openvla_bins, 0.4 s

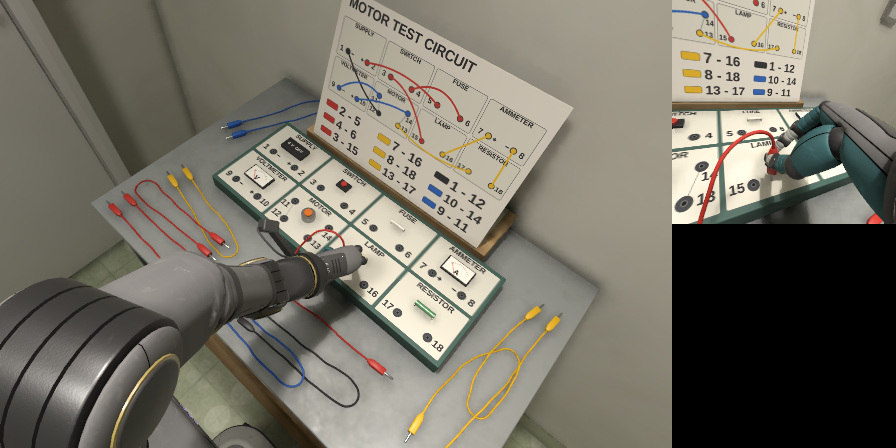R 13 49 730, 3 -3 100, 99 -13 -3, 0, tips 14 30 104, 15 48 106, 5 38 53. Base. Camera 744, 4 -54 -84

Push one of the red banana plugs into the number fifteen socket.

124 132 143 142 133 136 0 128 128 128 128 128 128 128 128 128 128 128 128
